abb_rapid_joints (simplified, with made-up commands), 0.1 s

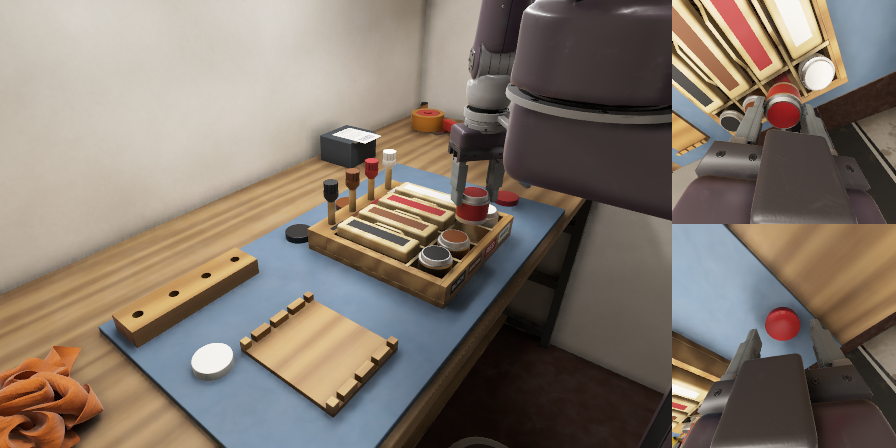R joints 37 60 26 108 0 -15 -1, 275 -349 855, 0 0 -100, -58 -81 0, 71. L joints -56 41 35 94 0 9 15, 255 -101 931, 0 0 -100, -66 -75 0, 53. Torso joints 871. Base. Camera -7 579 1276, 56 -66 -50, -77 -64 -2
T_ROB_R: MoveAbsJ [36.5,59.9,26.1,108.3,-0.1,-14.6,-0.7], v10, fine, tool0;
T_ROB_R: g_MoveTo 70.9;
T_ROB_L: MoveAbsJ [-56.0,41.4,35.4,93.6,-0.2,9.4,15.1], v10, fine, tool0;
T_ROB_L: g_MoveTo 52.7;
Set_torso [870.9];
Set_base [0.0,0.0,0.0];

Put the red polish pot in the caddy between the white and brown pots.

T_ROB_R: MoveAbsJ [36.5,59.9,26.1,108.3,-0.1,-14.5,-0.7], v10, fine, tool0;
T_ROB_L: MoveAbsJ [-55.9,42.4,35.5,92.9,-0.2,9.0,14.9], v40, fine, tool0;
T_ROB_L: g_MoveTo 42.8;
Set_base [-0.1,0.1,0.0];
